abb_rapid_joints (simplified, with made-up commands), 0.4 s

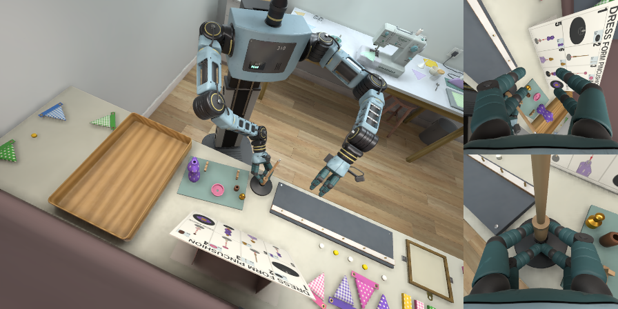R joints 74 10 -127 94 7 -68 -151, 498 8 50, 79 13 -61, 16 -99 1, 16, tips 18 -16 129, 19 17 132, -19 6 127, -19 -5 127. L joints 84 41 -83 81 -89 52 -13, 645 118 282, 43 -47 -77, 47 -61 64, 44, tips 18 30 131, 19 -31 131, -19 -30 131, -19 30 131. Torso joints 777. Base. Camera 865 -350 937, -49 21 -85, 14 98 16
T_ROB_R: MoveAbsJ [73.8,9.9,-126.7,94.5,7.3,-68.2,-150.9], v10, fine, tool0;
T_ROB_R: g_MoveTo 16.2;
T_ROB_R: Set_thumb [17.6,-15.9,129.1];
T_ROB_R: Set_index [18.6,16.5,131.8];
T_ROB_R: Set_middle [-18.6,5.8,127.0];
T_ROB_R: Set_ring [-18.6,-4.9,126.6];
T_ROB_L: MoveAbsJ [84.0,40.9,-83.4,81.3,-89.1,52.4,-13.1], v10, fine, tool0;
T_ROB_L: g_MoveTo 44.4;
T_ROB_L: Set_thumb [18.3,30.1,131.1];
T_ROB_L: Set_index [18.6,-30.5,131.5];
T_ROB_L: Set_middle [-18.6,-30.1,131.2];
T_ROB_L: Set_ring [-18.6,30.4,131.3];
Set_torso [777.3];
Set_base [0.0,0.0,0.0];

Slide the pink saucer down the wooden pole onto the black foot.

T_ROB_R: MoveAbsJ [73.7,9.8,-126.5,94.4,7.6,-68.6,-150.8], v10, fine, tool0;
T_ROB_R: g_MoveTo 36.8;
T_ROB_R: Set_thumb [18.0,-28.1,129.7];
T_ROB_R: Set_index [18.6,29.6,131.2];
T_ROB_R: Set_middle [-18.6,20.6,129.2];
T_ROB_R: Set_ring [-18.6,-19.9,128.9];
T_ROB_L: g_MoveTo 44.5;
T_ROB_L: Set_index [18.6,-30.6,131.4];
T_ROB_L: Set_middle [-18.6,-30.2,131.2];
T_ROB_L: Set_ring [-18.6,30.8,131.2];
Set_base [-0.1,-0.1,0.0];
